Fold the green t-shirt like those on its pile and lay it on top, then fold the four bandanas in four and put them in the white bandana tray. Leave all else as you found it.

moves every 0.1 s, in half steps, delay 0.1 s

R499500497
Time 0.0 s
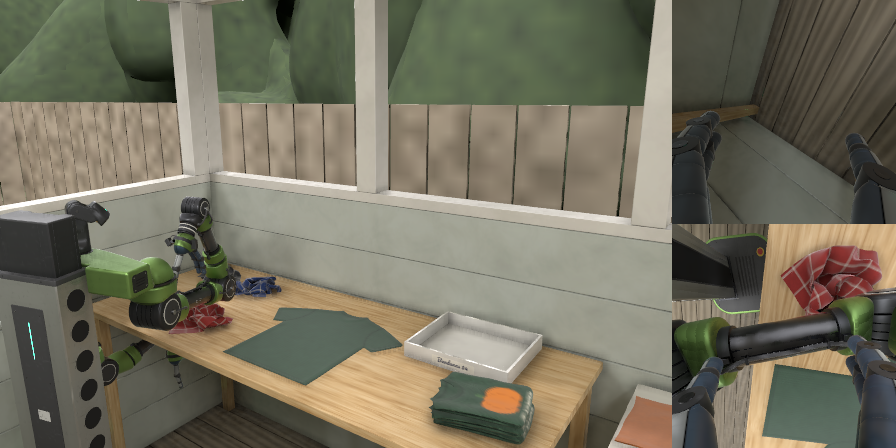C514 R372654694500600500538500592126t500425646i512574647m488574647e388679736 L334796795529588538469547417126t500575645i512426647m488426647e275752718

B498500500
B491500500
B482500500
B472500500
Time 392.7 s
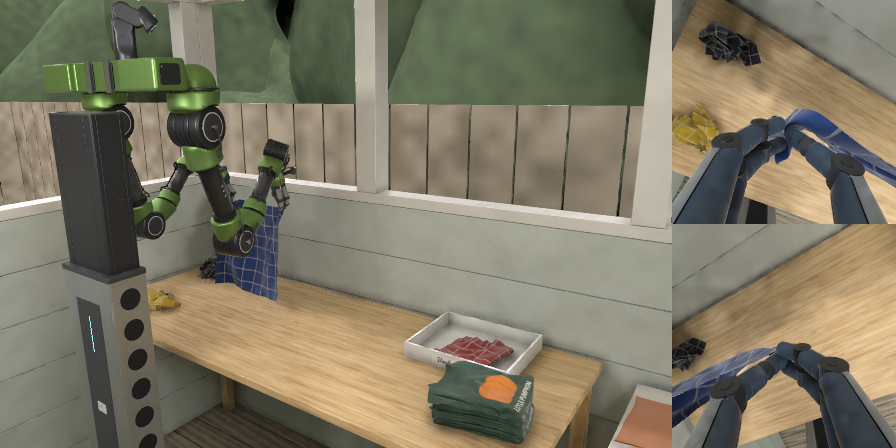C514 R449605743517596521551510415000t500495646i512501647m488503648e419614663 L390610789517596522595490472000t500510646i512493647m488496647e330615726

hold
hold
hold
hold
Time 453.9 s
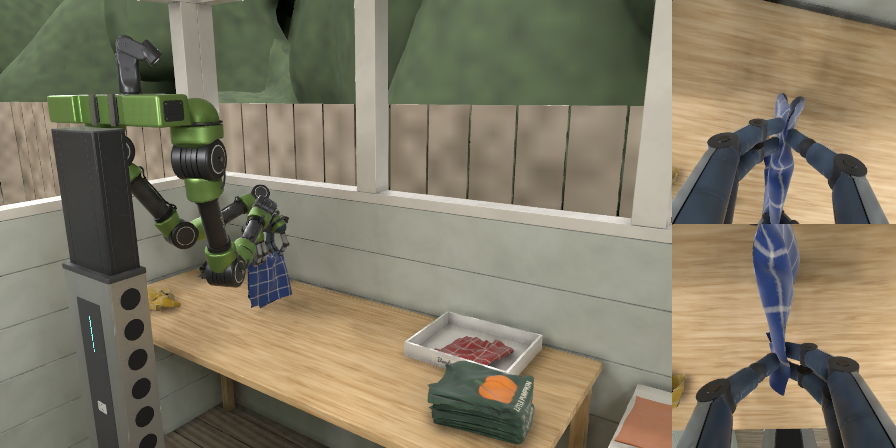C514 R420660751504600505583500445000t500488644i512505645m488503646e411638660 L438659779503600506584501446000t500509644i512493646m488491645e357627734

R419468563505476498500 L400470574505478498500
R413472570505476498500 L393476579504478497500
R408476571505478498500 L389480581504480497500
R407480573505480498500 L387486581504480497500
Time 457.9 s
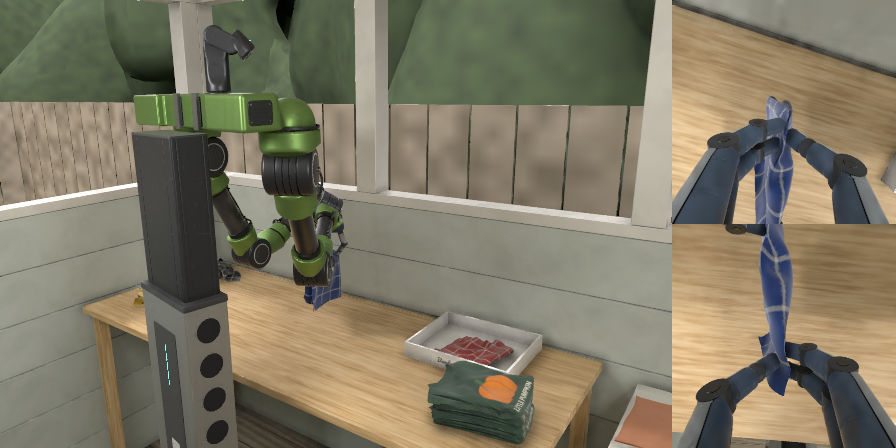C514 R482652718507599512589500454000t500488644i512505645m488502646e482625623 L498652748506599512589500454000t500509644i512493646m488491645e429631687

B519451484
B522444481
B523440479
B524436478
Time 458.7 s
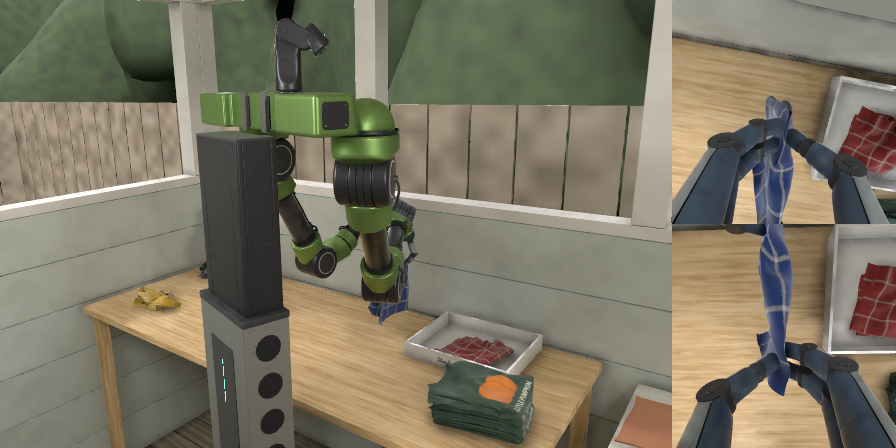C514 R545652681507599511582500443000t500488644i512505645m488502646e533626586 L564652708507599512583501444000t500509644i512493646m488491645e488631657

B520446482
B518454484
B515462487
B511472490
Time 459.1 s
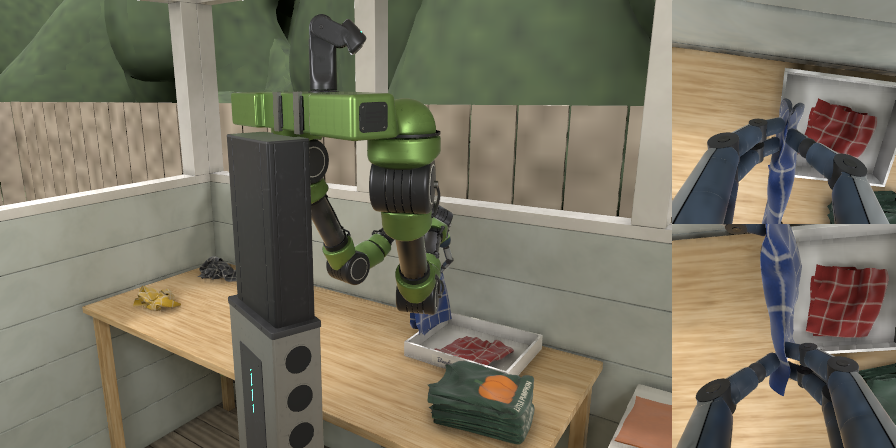C514 R567652664508599511580501439000t500488644i512505645m488502646e551626571 L588652691507599511580501440000t500509644i512493646m488491645e510631644

B507482494
hold
hold
hold
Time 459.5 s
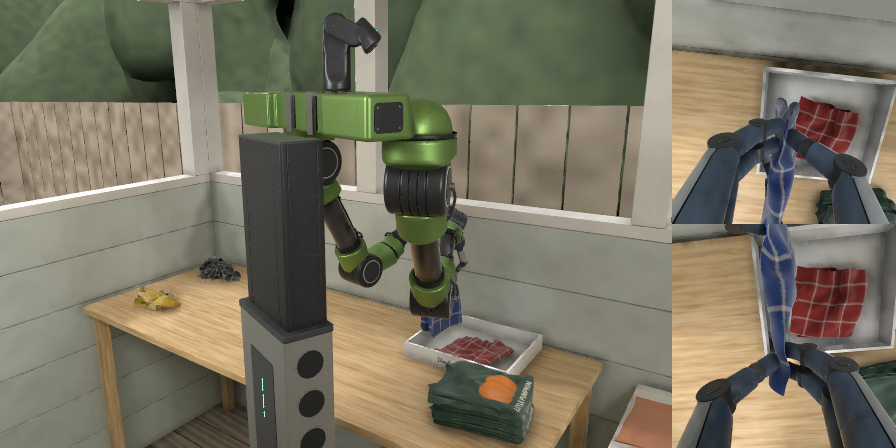C514 R572652660508599511579501439000t500488644i512505645m488502646e555626567 L593652687507599511579501439000t500509644i512493646m488491645e515631640

B500499500
hold
hold
hold
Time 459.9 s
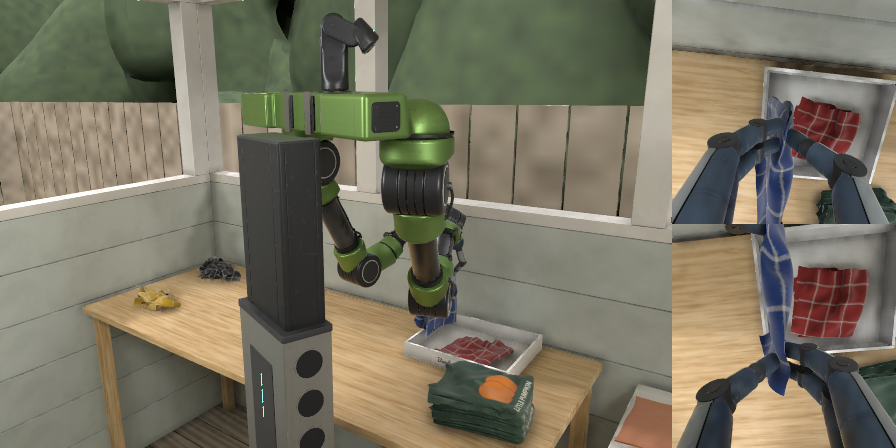C514 R572652661508599511579500439000t500488644i512505645m488502646e555625567 L593652687508599511579501439000t500509644i512493646m488491645e514631640

hold
hold
hold
hold
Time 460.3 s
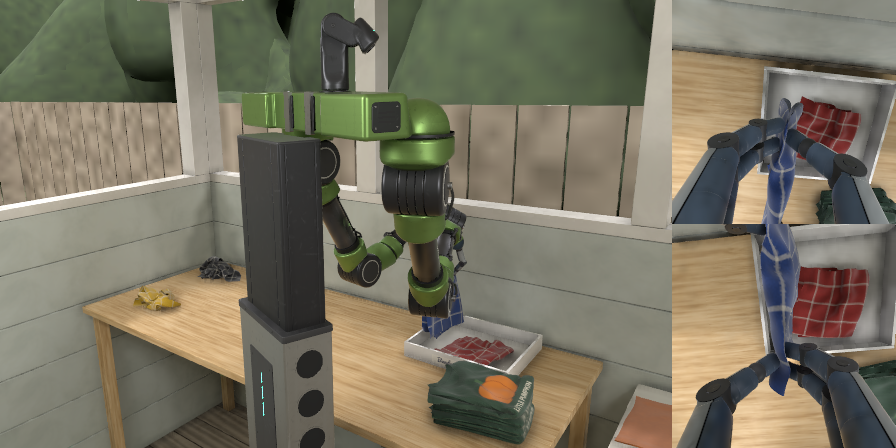C514 R572652661508599511579500439000t500488644i512505645m488502646e555625567 L593652687508599511579501439000t500509644i512493646m488491645e515631640

hold
hold
R506516492502500501500 L506516494502500501500
R516532486504498505500 L515532488504500502500
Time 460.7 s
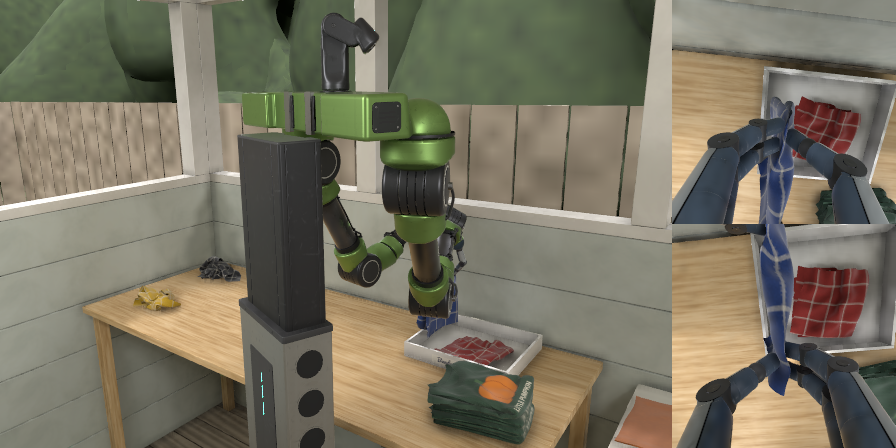C514 R572652661508599511579500439000t500488644i512505645m488502646e555625567 L593652687508599511579501439000t500509644i512493646m488491645e515631640

R527546478506498506500 L525546479504500505500
R536550471507498508500 L532552474506498506500
R541552465507498508500 L540552467507498508500
R547552459509498509500 L546554461509498509500
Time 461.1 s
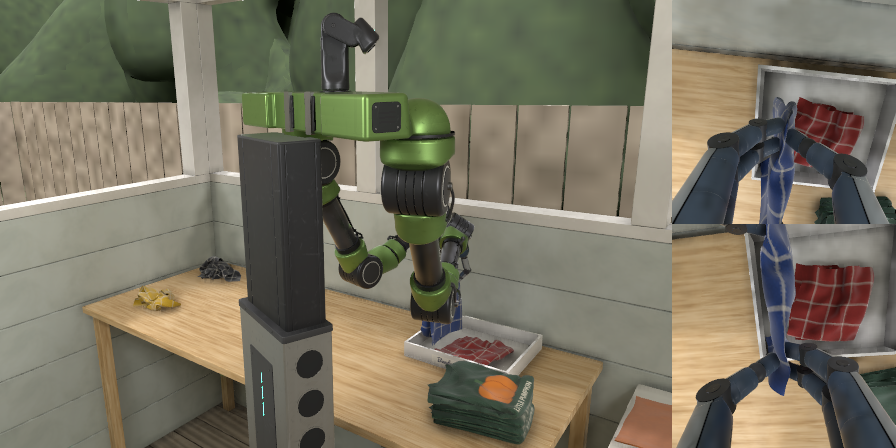C514 R576659658505599514579504439000t500488644i512505645m488502646e556627563 L597659685505599513580504440000t500509644i512493646m488491645e515631639

R551556455509498509500 L553556456509498509500
R558560451509498509500 L558558451509498509500
R560566450509498509500 L560564450509498509500
R560572450508498511500 L561570449509500509500
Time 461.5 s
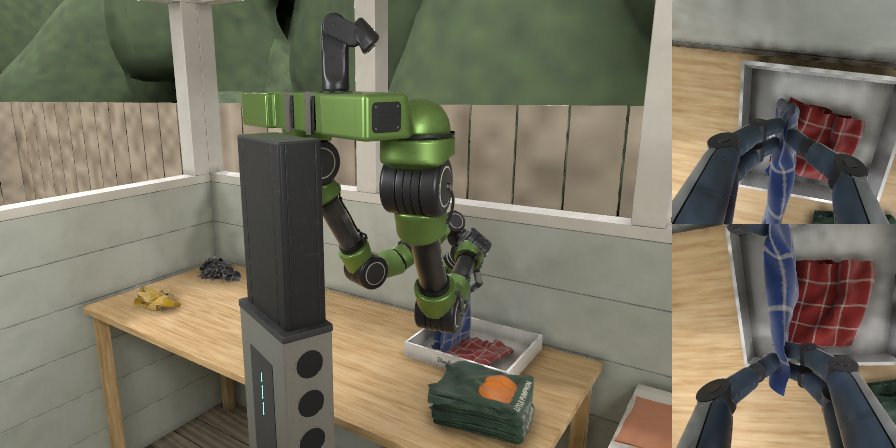C514 R585668651499598518580512441000t500488644i512505645m488502646e559631556 L606668678499598518580512441000t500509644i512493646m488491645e520630635

R560576450508498511500 L560576450510500510500
R558580451508498511500 L558580451510498510500
R557580453509498509500 L554580454509498509500
R553580456509498509500 L552578457509498509500
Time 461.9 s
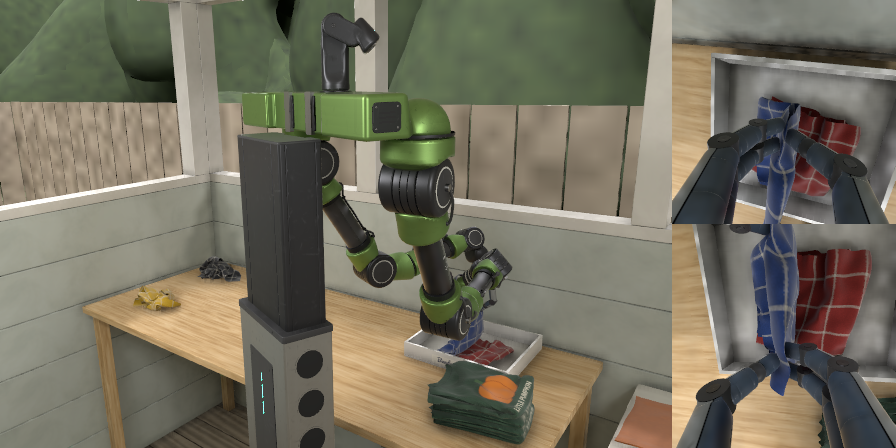C514 R595680644493597522580519442000t500488644i512505645m488502646e562632551 L615680670492597523579520442000t500509644i512493646m488491645e527628633

R549576458509498509500 L548574460507498508500
R546570461507498508500 L546568461507498508500
R542562463507500508500 L542562463508500506500
R540556467505500507500 L540556467506500506500
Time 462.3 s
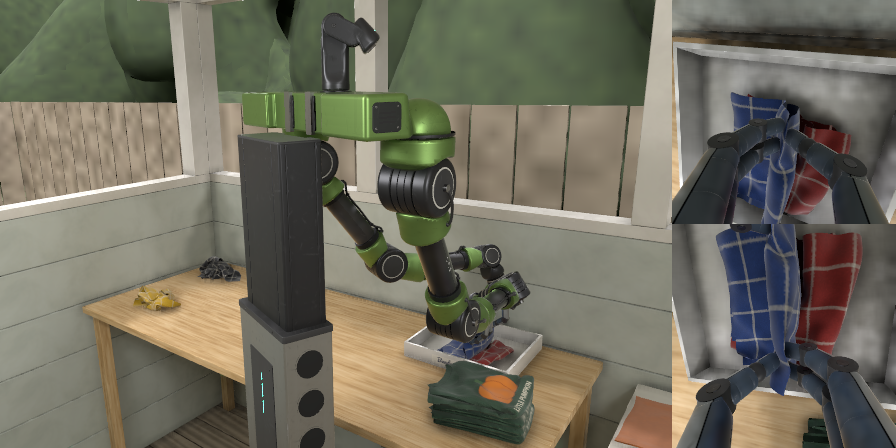C514 R601690638488596526579525444000t500488644i512505645m488502646e565632549 L622690665488596526579525444000t500509644i512493646m488491645e533624632

R537550468505500507500 L537550468506500506500
R534544470506498506500 L534544470504498505500
R523532478 L524530476
L514516487502500501500
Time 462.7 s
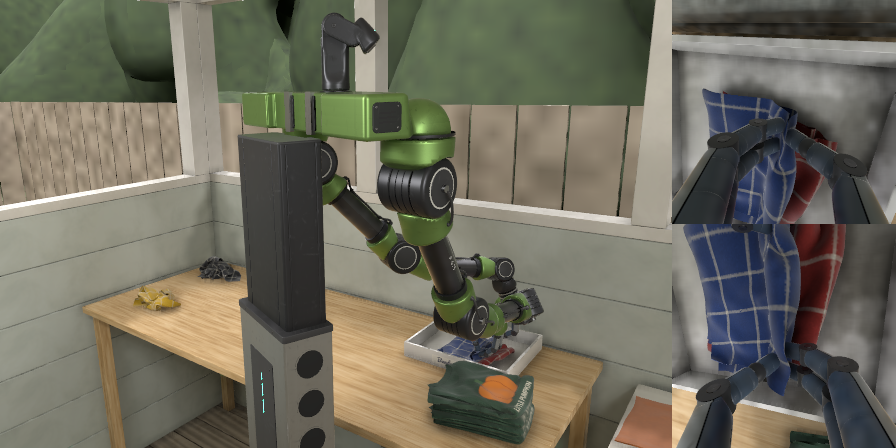C514 R608699633484594529578530445000t500488644i512505645m488502646e570630549 L629699660484594529578530445000t500509644i512493646m488491645e544616631

R505508496500500500500
hold
hold
R498500499
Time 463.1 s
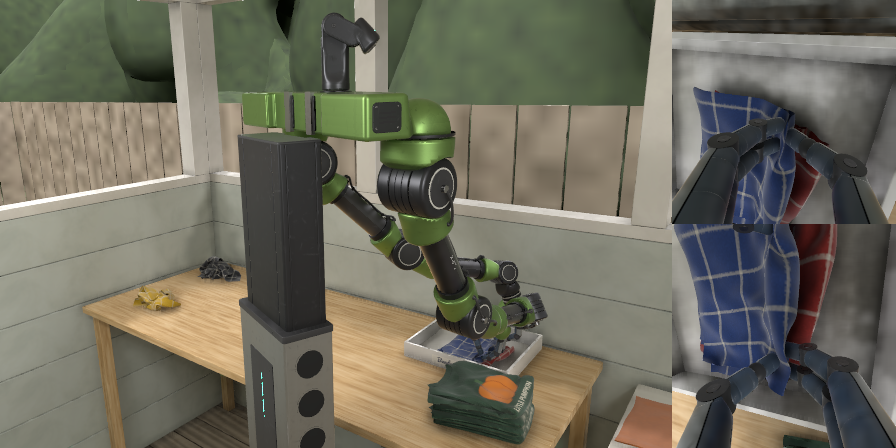C514 R609700633484594529578530445000t500488644i512505645m488502646e571629549 L629699660484594529578530445000t500509644i512493646m488491645e545615631

hold
R499500497t500504499i500498499m500496498 Li500504499m500503499
R502498496497500496500t500499500i500505501m500504500 L499500497497500496500t500502500i500498500m500497500
R503498495495502493500t500491501i500514501m500516501 L502498496495502493500t500512502i500488501m500489501
R506496494492502489500t500487502i500519502m500518501 L505498496492502489500t500517502i500483501m500485501
R506496494490502488500t500488502i500516501m500519501 L506496494490502485500m500487501
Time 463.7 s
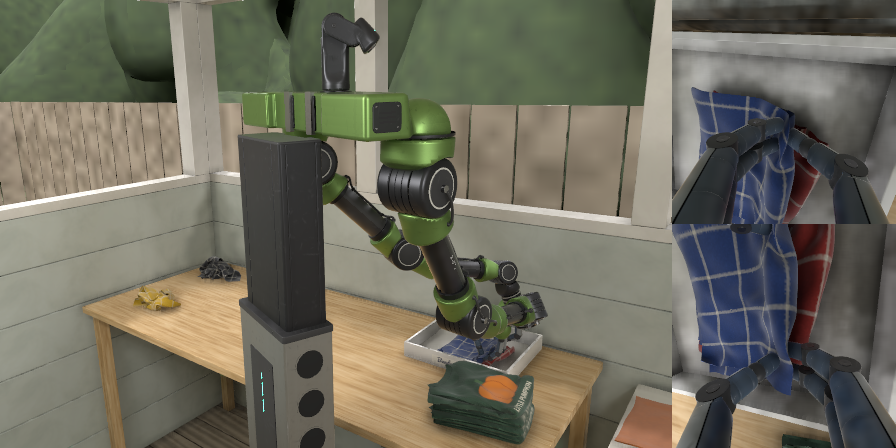C514 R609699632486595528579528445011t500483644i512513646m488510646e570630549 L630699659486595528578528444012t500515645i512487646m488485646e544616631

R506494494490502485500 L506496494490502485500i500491500
R506494494488502485500t500497500 L506494494488502485500
R505496496490502485500i500501500 L503496495489502487500
R502496496490502488500 L502496496490502488500
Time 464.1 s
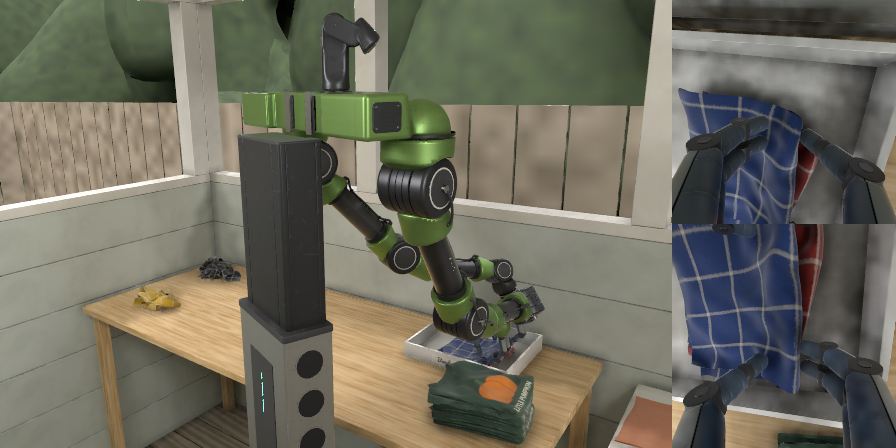C514 R610699631492597523580520443033t500474646i512525647m488524647e569631548 L631699658493597523579520442033t500526646i512476647m488476647e541618631

hold
hold
hold
hold
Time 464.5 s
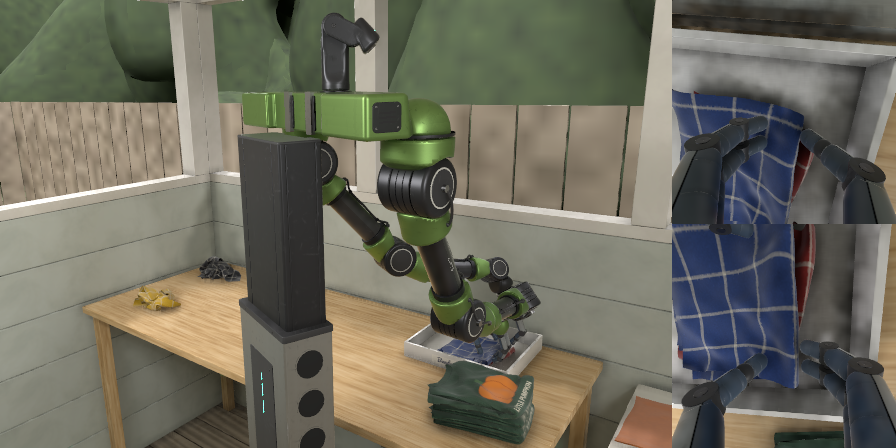C514 R611698631497598519580514441034t500474646i512525647m488525647e568631548 L632698658498598519580514441034t500526646i512475647m488475647e539620631

R509498491497502494500 L507498490497502494500
R517492484490502488500 L517492484490502488500
R521482482487504482500 L521482482486504484500
R517468484485504481500 L517466484485504481500
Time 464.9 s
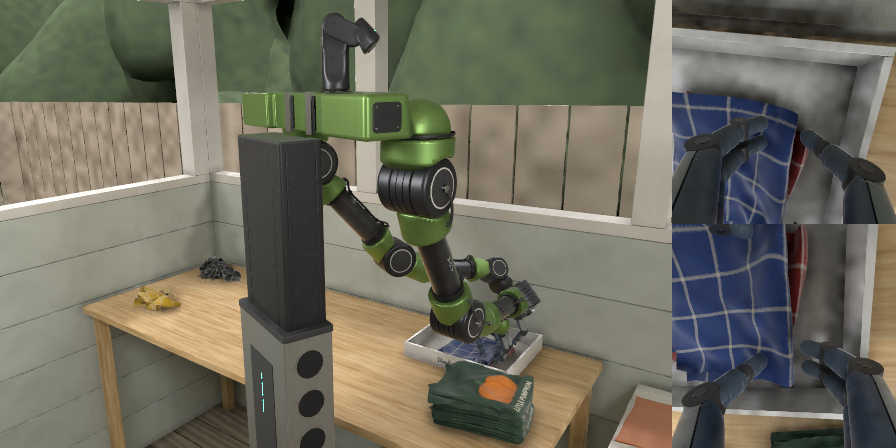C514 R613697629502599516580508440034t500474646i512525647m488525647e567631548 L634697656502599516580508440034t500526646i512475647m488475647e539620632

R512440490 L510438490490502485500
R505412496493502492500 L503412495
R491398504 L490398506
R476400515 L475398516
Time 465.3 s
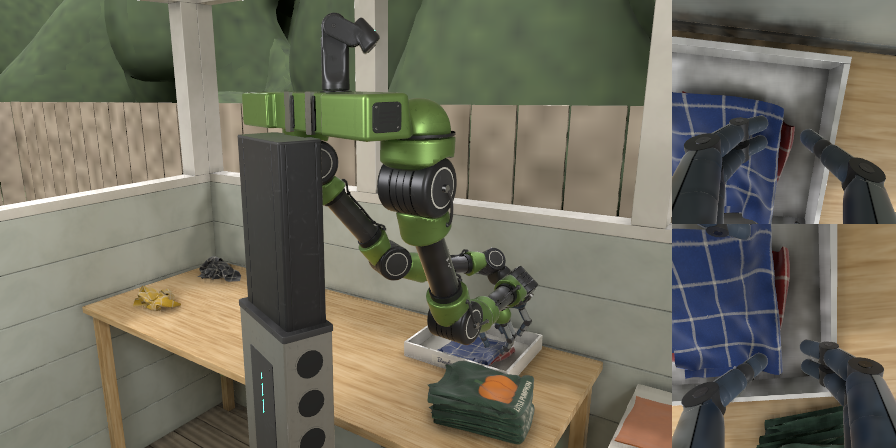C514 R614686628509599511579500439034t500474646i512525647m488525647e566632548 L635686655509599511579500439034t500526646i512475647m488475647e535623631

R457412529 L457412529
R444424541 L444424541
R437438546 L437438546
R437450546 L436450548
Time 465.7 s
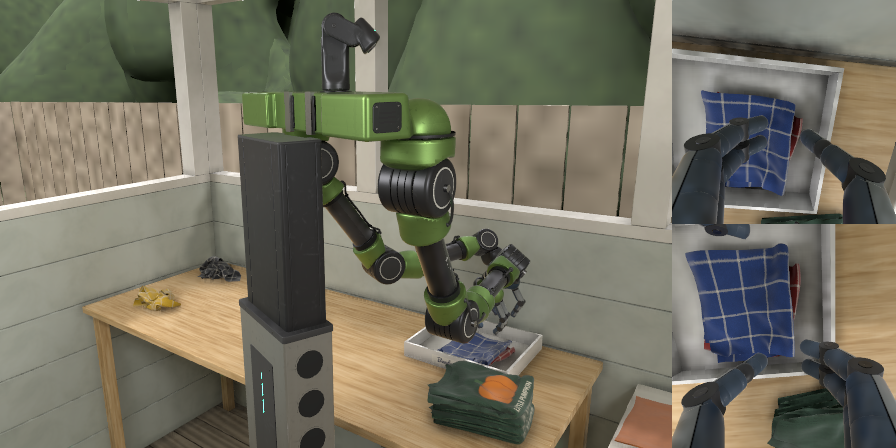C514 R609674633509599511579500439034t500474646i512525647m488525647e564632549 L629674660509599511579500439034t500526646i512475647m488475647e531625632

R453468534 L453468534
R472482519
hold
hold
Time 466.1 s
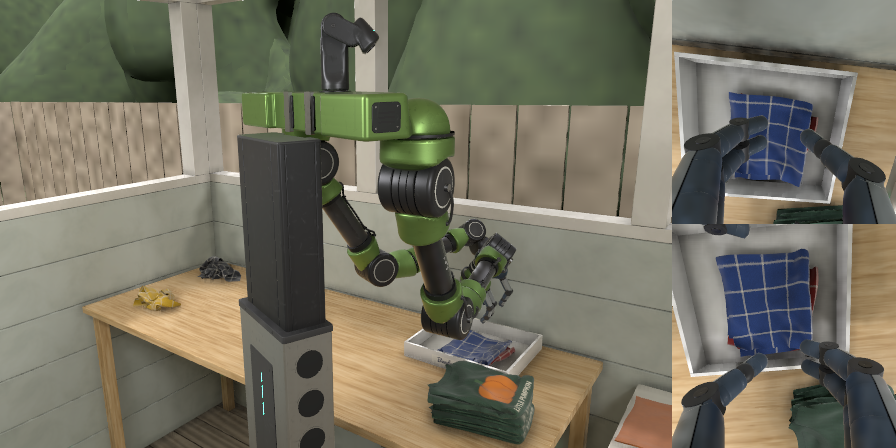C514 R602669638509599511579500439034t500474646i512525647m488525647e562631552 L622669665509599511579500439034t500526646i512475647m488475647e526628633

hold
B500501500
B498505502
B495513505
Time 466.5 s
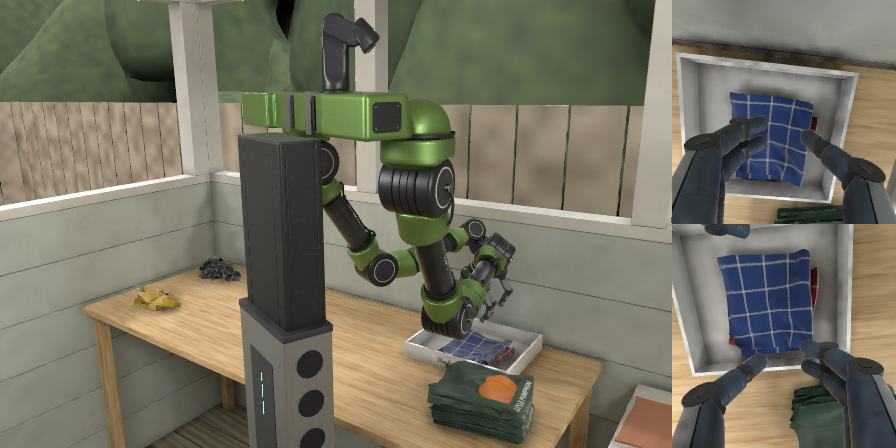C514 R601669638508599511579500439034t500474646i512525647m488525647e562631553 L622669665509599511579500439034t500526646i512475647m488475647e526628634

B491523510
R494500503 B487532513
B483540517
B480548520
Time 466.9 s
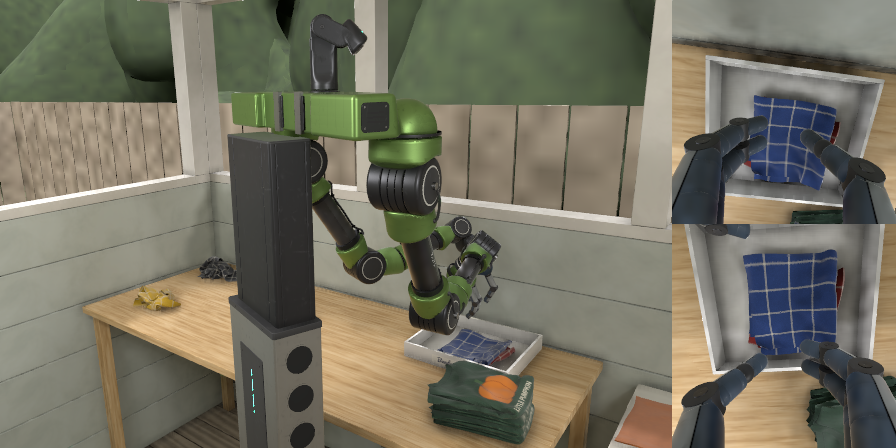C514 R591669648508599511581500441034t500474646i512525647m488525647e555631559 L610669675508599512581500441034t500526646i512475647m488475647e517628640

B478554523
B476559525
B474562527
B472565528
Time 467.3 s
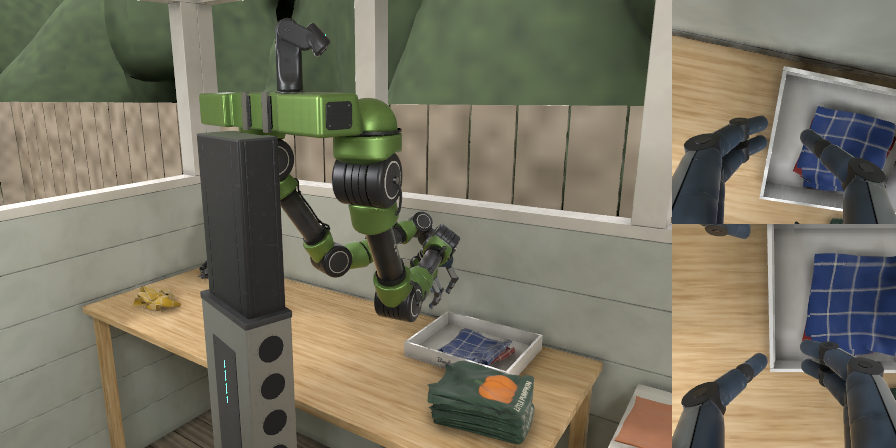C514 R560669672507599512585500448034t500474646i512525647m488525647e530631582 L578669701507599512585500448034t500526646i512475647m488475647e485628659

B471566528
B472566528
B473563527
L500502500 B474560526
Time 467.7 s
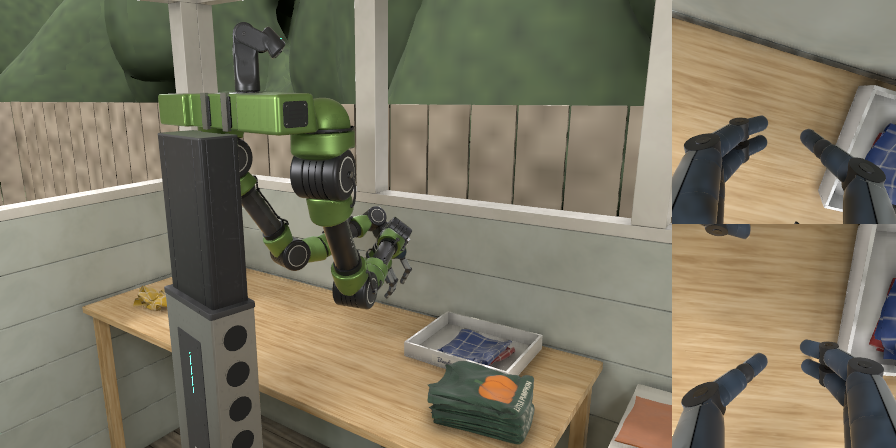C514 R530669692507599512589500454034t500474646i512525647m488525647e510631598 L545669722507599513589500454034t500526646i512475647m488475647e461628672

B477556524
B480550521
B483542518
B485534515
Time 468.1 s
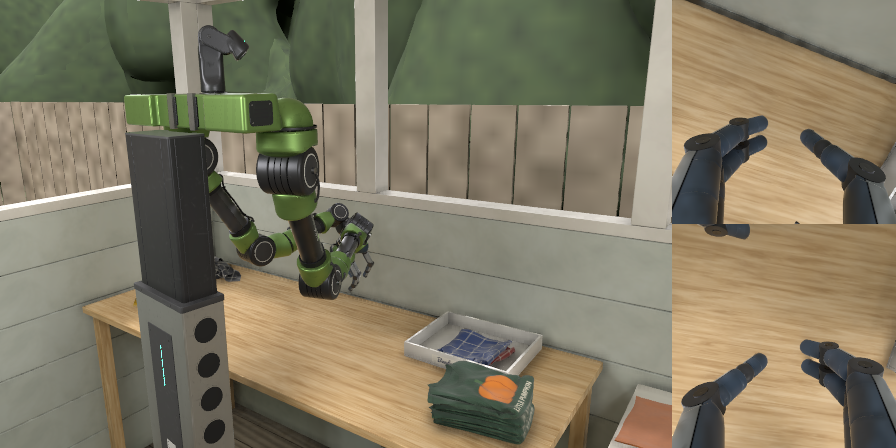C514 R501669709506599512592499460034t500474646i512525647m488525647e487631614 L515669740506599513592500460034t500526646i512475647m488475647e432628684

B489526511
B493517507
hold
B500505502
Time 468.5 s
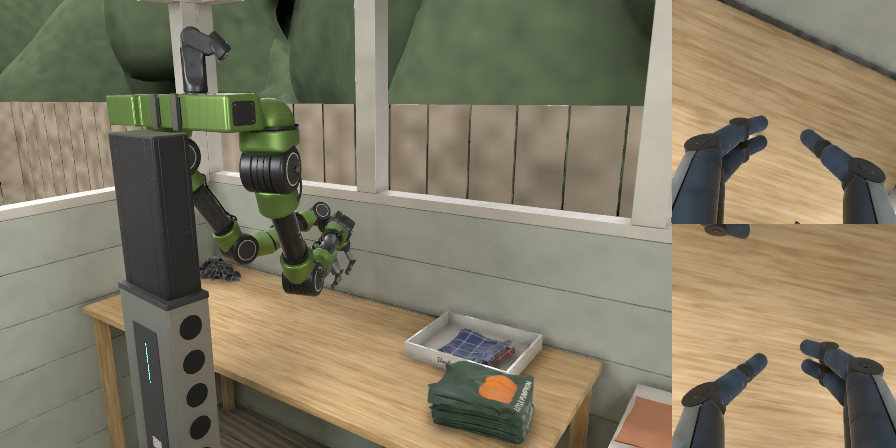C514 R488669715506599513593499463034t500474646i512525647m488525647e475631621 L501669747506599513593500463034t500526646i512475647m488475647e418628690

B502510504
B503519507
B504527511
B505535514
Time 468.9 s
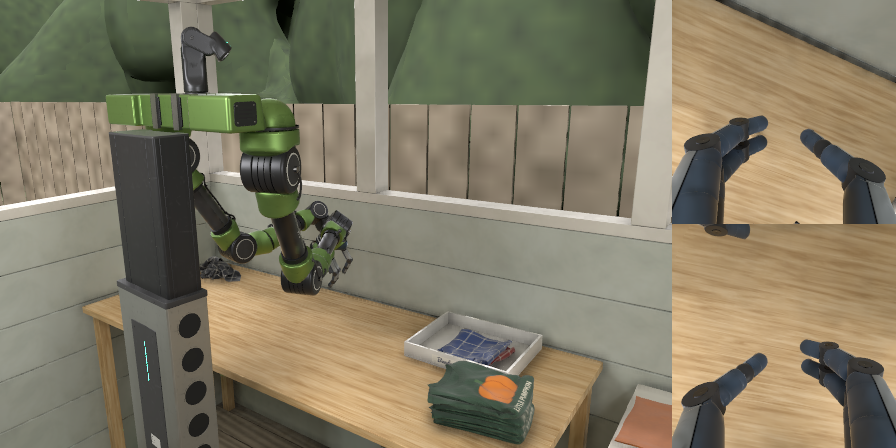C514 R485669719505599513593500464034t500474646i512525647m488525647e472631625 L497669751505599514593500464034t500526646i512475647m488475647e414628693

B507541516
B508547518
B508553521
B508558523
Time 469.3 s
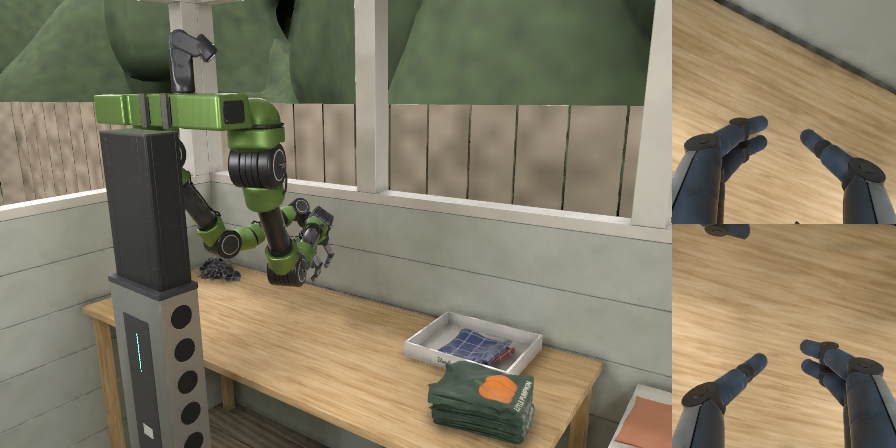C514 R468669738504599513595500469034t500474646i512525647m488525647e461631641 L478669770504599514595500469034t500526646i512475647m488475647e400628706

B508562524
B509566526
B510568527
B510570528
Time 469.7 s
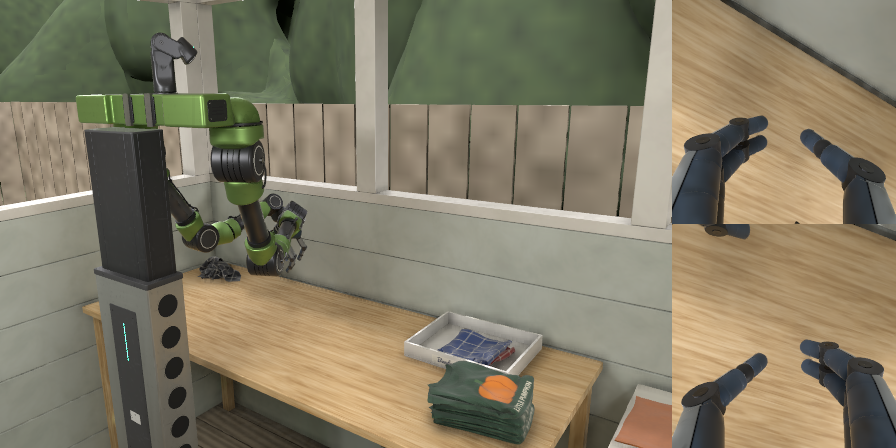C514 R441669762504599513597500476034t500474646i512525647m488525647e442631665 L449669795503599514597500476034t500526646i512475647m488475647e377628725

B510570528
B510570528
B510569527
B509567526
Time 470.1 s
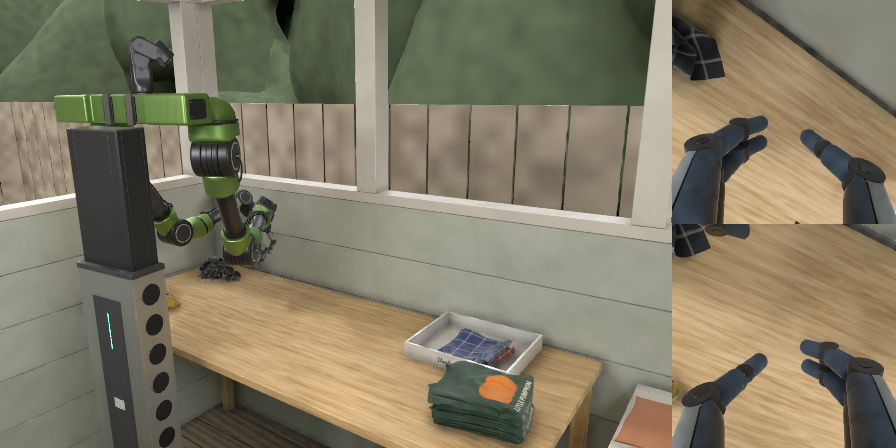C514 R409669788503599514599500483034t500474646i512525647m488525647e419631690 L415669821502599514599500484034t500526646i512475647m488475647e349628746

B509563525
B508559524
B508555522
B507550519
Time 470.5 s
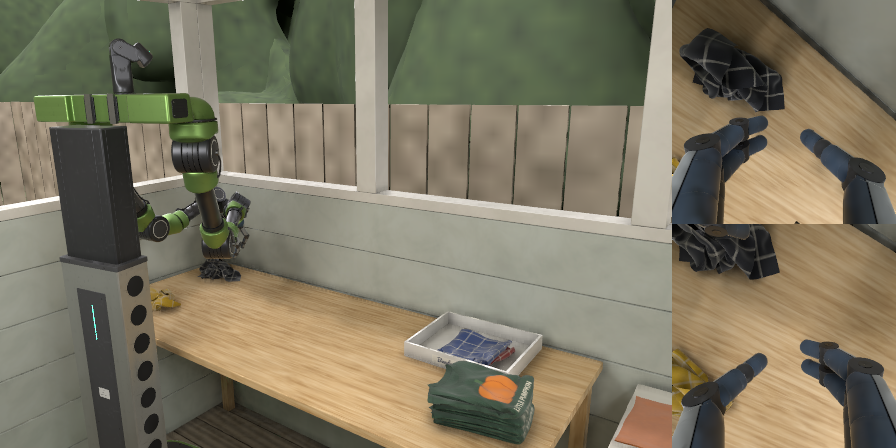C514 R377669810501599514600500491034t500474646i512525647m488525647e390631716 L380669844501599514600500491034t500526646i512475647m488475647e316628765

B506543517
B505536514
B505529512
B504522508
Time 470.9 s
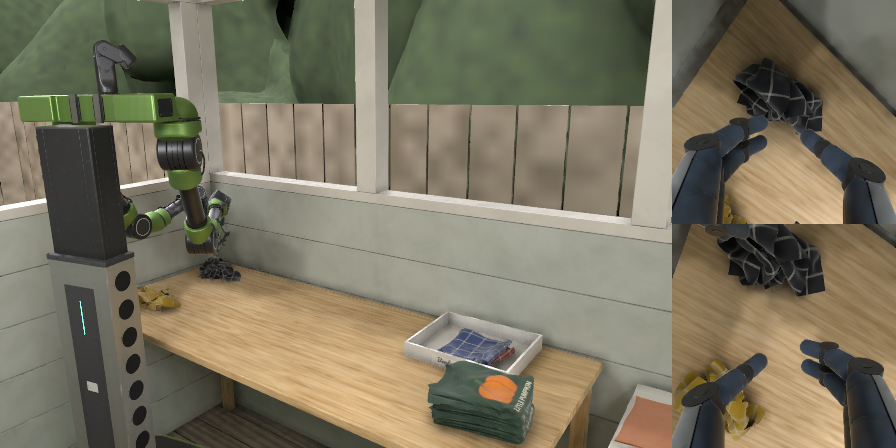C514 R360669820501599514600500495034t500474646i512525647m488525647e378631726 L361669854501599514600500495034t500526646i512475647m488475647e302628772

B502513505
B501506502
hold
hold
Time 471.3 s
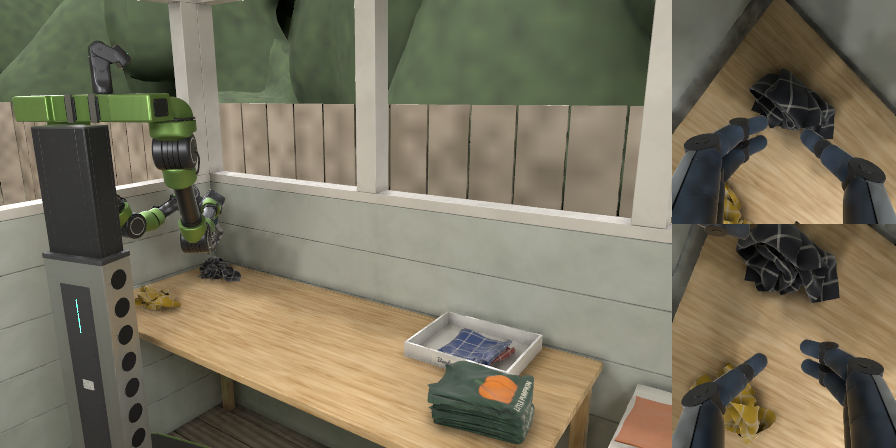C514 R354669823501599514600500496034t500474646i512525647m488525647e372631730 L355669857501599514600500497034t500526646i512475647m488475647e296628775

hold
hold
hold
R519502494499508502500t500502499i500498499m500498499 L486498501498496499500t500497499i500502499m500502499
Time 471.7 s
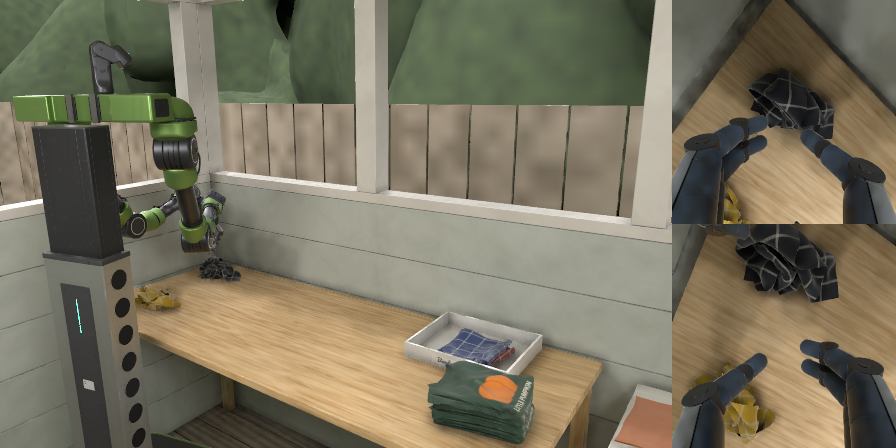C514 R354669823501599514600500496034t500474646i512525647m488525647e372631730 L355669857501599514600500497034t500526646i512475647m488475647e296628775

R539506491497518501500t500506499i500496499m500495499 L473496504498492499500t500494498i500504499m500504499
R558510490495528502500t500501500i500499500m500498500 L460496506496490498500t500498500i500501500m500501500
R566514492494534503500t500504499i500497499m500497499 L452496504496488498500t500497500i500503500m500503500
R570518496494538503500t500500501i500500501m500500501 L449494502495486497500t500502501i500499501m500499501
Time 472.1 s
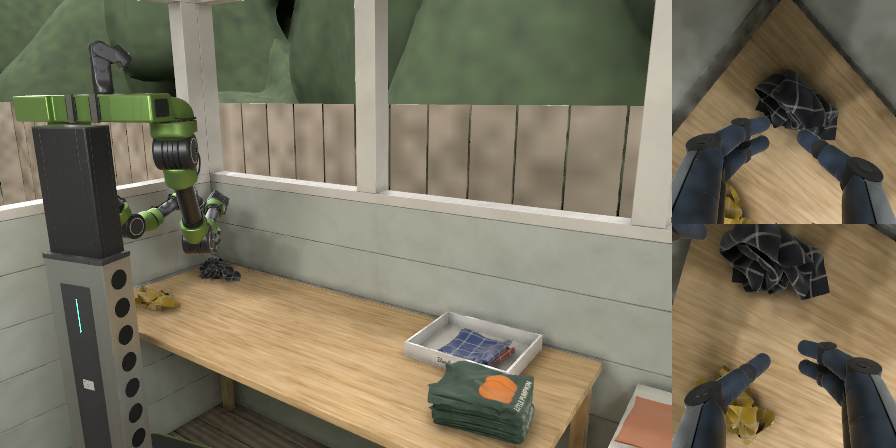C514 R360670822501599512599500487028t500477645i512523646m488522646e374632729 L352669858501599513600499500028t500522645i512477646m488477646e294628775

R571522503494542503500t500499501 L449492493495482497500i500500501m500500501
R566528517494546503500 L451490485496480495500m500499500
R557532530492548502500t500499500 L452490475497478496500
R549538544494550503500 L452490468499478497500
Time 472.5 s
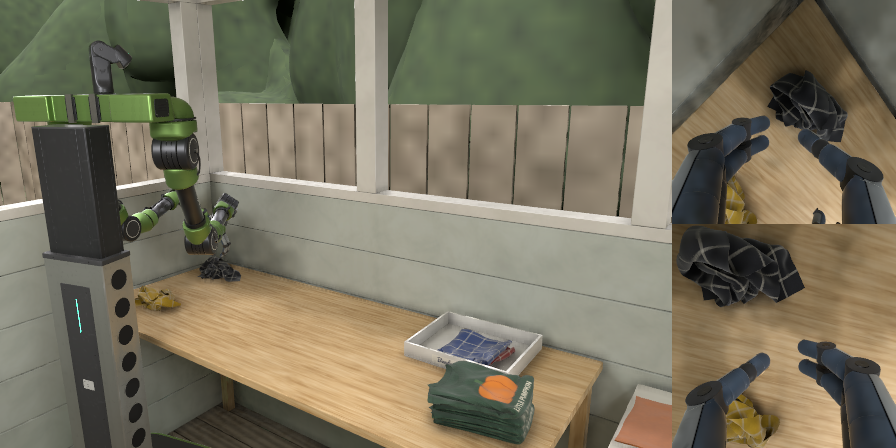C514 R371673824501600508594502465029t500476646i512523647m488522647e377632728 L344667857502599510600497510029t500524645i512477647m488477647e291630773

R543544552494550503500 L450490462498476499500
R540550557495550502500 L452490459498476499500
R538554556495548502500 L453490457498478499500
R532552555496544503500 L456492454498480499500
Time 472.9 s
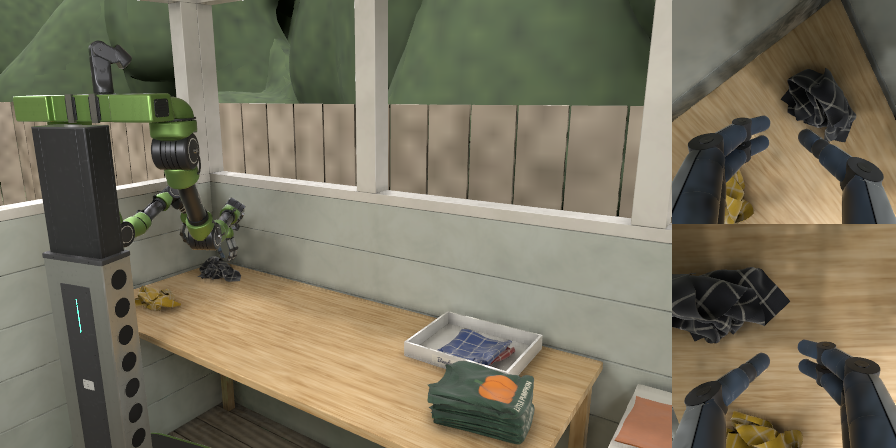C514 R377680832501600503581501442029t500476645i512523647m488522647e379630733 L336666852501599510598496522030t500524645i512477647m488477646e286634767

R527552555497540501500 L458492455498482499500
R520550551497536501500 L462492457498484499500
R518546548497532501500 L469492461498486499500
R511532535500522500500 L479496471498490499500
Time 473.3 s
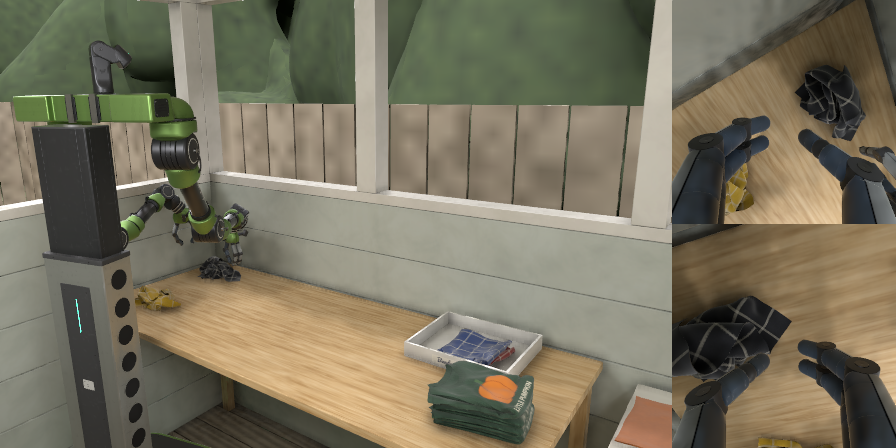C514 R382688840500600500567500425029t500476645i512523647m488522647e381625741 L330664845501600509595496531030t500524645i512477647m488477646e283637759

L487498482
hold
L497500496
hold
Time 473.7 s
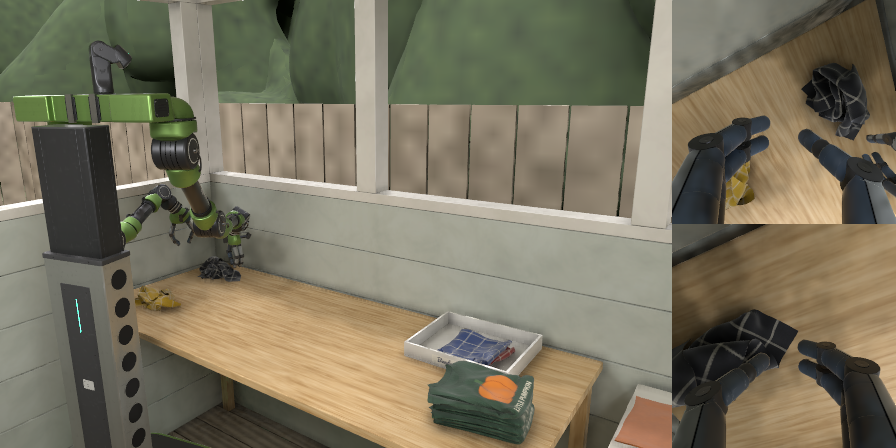C514 R383691844500600500561500421029t500476645i512523647m488522647e381621746 L328664842501600509594496535030t500524645i512477647m488477646e281638756

R499500497500500500500
R499502497
R502512496500496500500
R503524495500490500500
R505538496500482500500
R505548496500476500500
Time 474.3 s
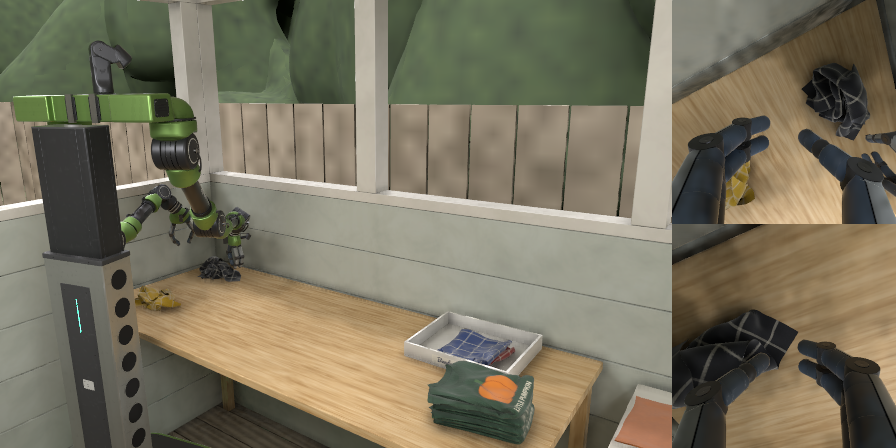C514 R383693844500600500562500422029t500476645i512523647m488522647e381621746 L328664842501600509594496535030t500524645i512477647m488477646e281638756

R502558501498476499500
R495562504497480496500
R487556511
R484542514497494496500
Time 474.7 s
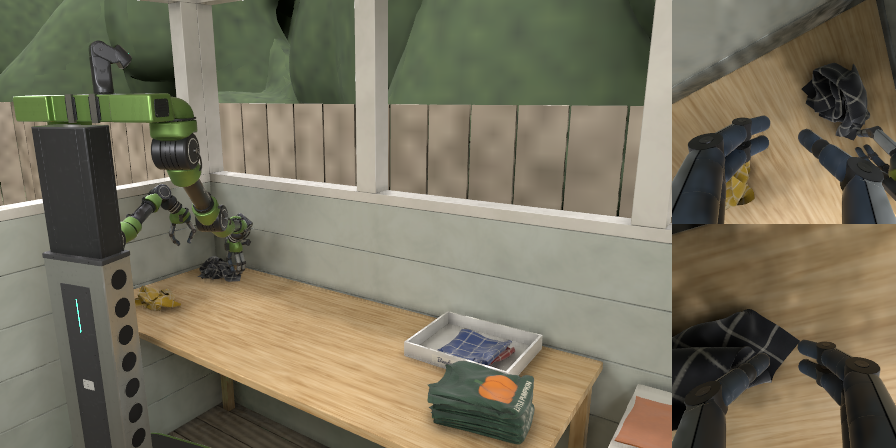C514 R383701844501600499571499430029t500476645i512523647m488522647e383616752 L328664842501600509594496535030t500524645i512477647m488477646e281638756

R486526509e503400583
Re502424560
hold
hold
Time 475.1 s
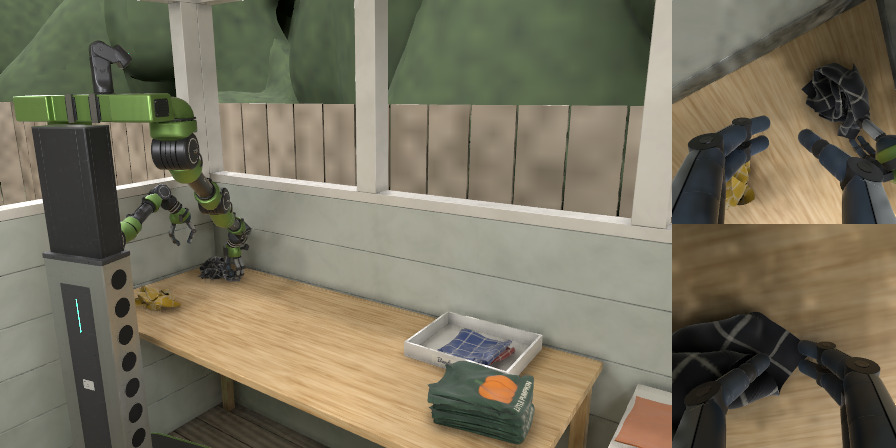C514 R381707846502600498573497432029t500476645i512523647m488522647e383601765 L328664843501600509594496535030t500524645i512477647m488477646e281638756

hold
hold
hold
hold
R500502496
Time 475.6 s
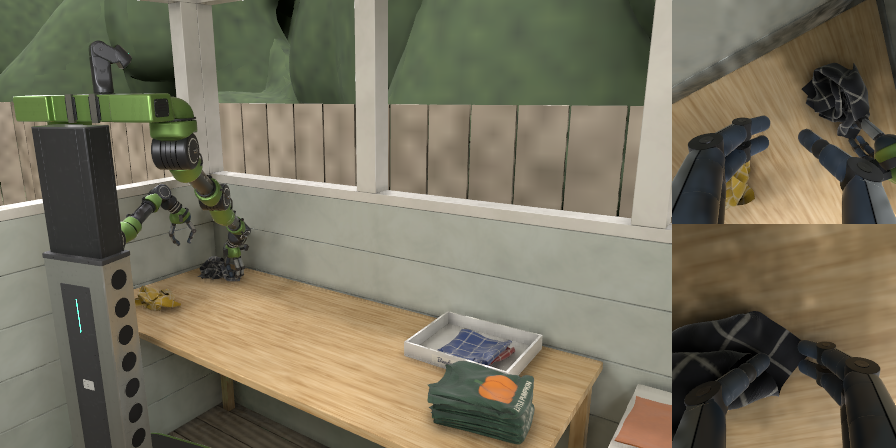C514 R381707846502600498573497432029t500476645i512523647m488522647e383600765 L328664842501600509594496535030t500524645i512477647m488477646e281638756

hold
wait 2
R499500497e498508495
hold
hold
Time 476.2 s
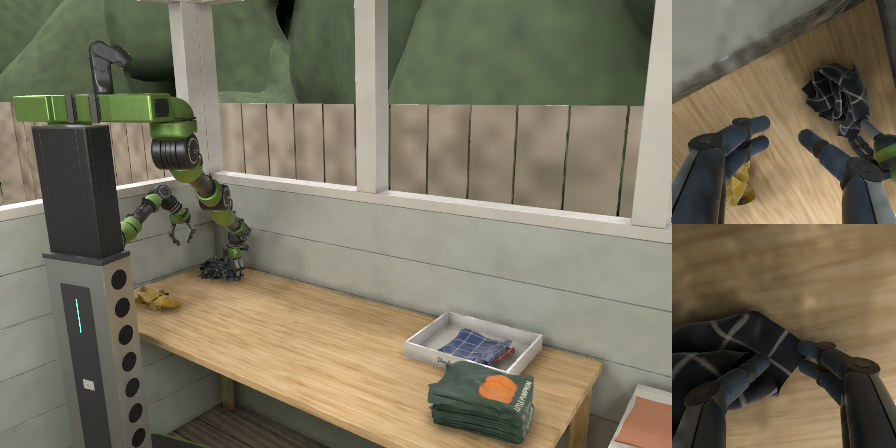C514 R381707845502600498573497432029t500476645i512523647m488522647e383600765 L328664842501600509594496535030t500524645i512477647m488477646e281638756

hold
hold
R497500496e498512492
Re496520486
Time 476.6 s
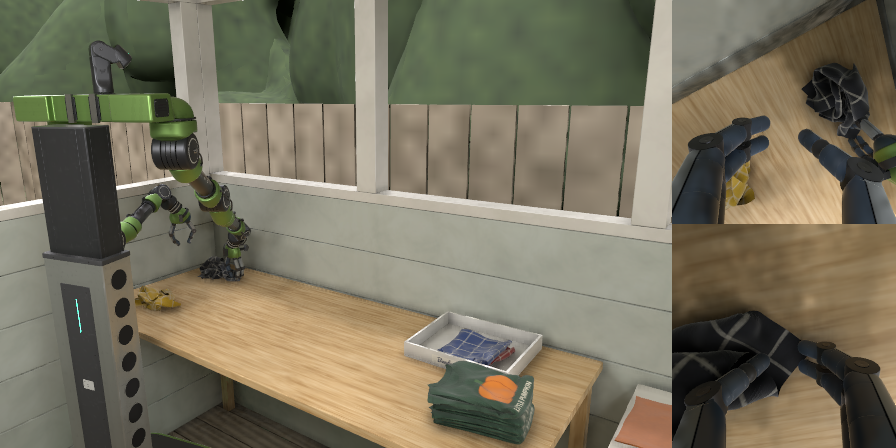C514 R381707845502600498573497432029t500476645i512523647m488522647e383601764 L328664842501600509594496535030t500524645i512477647m488477646e281638756

hold
hold
R498498499
hold
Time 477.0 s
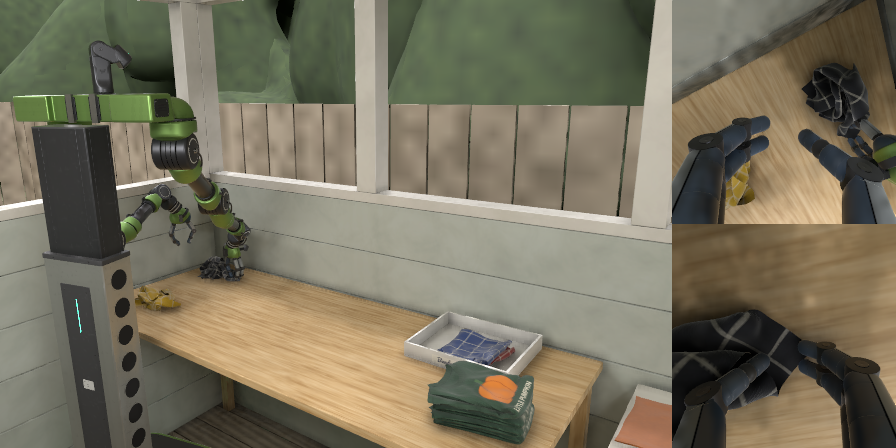C514 R381707845502600498573497432029t500476645i512523647m488522647e383604763 L328664842501600509594496535030t500524645i512477647m488477646e281638756

hold
R499500497
R500504496
R500504496499500497500
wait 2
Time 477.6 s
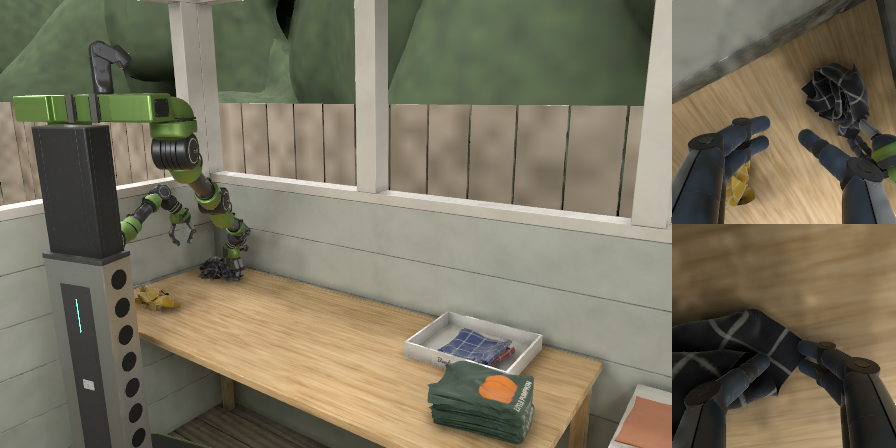C514 R381707845503600498573496432029t500476645i512523647m488522647e383603764 L328664842501600509594496535030t500524645i512477647m488477646e281638756

R499500497500500500500
hold
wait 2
R502486496500498500500
R506470494500494500500
